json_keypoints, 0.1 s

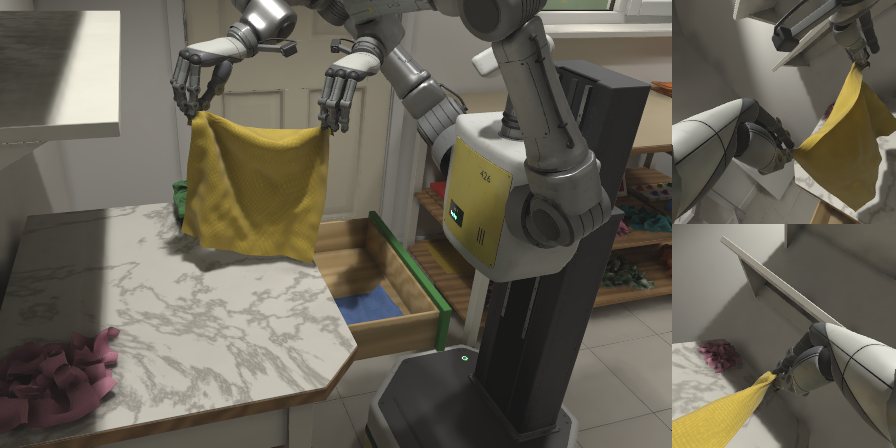R 684 -85 1117, 39 16 -90, 84 34 43, 0, tips 17 42 135, 24 54 136, 7 51 135, -11 52 132. L 442 -21 1097, 28 31 -91, -61 -67 -42, 0, tips 18 -47 132, 26 -61 135, 6 -57 133, -11 -56 131. Base. Camera 779 946 1457, -30 -82 -49, -95 32 5
{"right": {"points": [636.8, -104.7, 1225.6, 675.8, -88.5, 1112.8, 692.6, -81.7, 1121.3], "thumb": [17.0, 41.8, 135.2], "index": [24.5, 54.0, 135.7], "middle": [7.0, 51.4, 135.0], "ring": [-11.2, 51.5, 131.7]}, "left": {"points": [408.4, -58.3, 1206.1, 436.3, -27.6, 1093.0, 448.5, -14.1, 1101.5], "thumb": [18.2, -47.1, 131.8], "index": [25.6, -60.9, 134.9], "middle": [6.5, -56.7, 132.9], "ring": [-11.2, -55.9, 131.4]}, "base": [0.0, 0.0, 0.000]}

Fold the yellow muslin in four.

{"right": {"points": [639.3, -106.4, 1224.6, 678.2, -90.2, 1111.9, 695.0, -83.4, 1120.4], "thumb": [20.0, 65.8, 125.2], "index": [21.5, 41.0, 130.6], "middle": [6.3, 46.5, 132.4], "ring": [-11.2, 51.8, 131.7]}, "left": {"points": [411.1, -60.9, 1206.4, 439.0, -30.2, 1093.3, 451.1, -16.7, 1101.8], "thumb": [19.1, -58.7, 126.8], "index": [23.3, -50.3, 130.9], "middle": [6.5, -56.3, 132.7]}, "base": [0.0, 0.1, 0.000]}
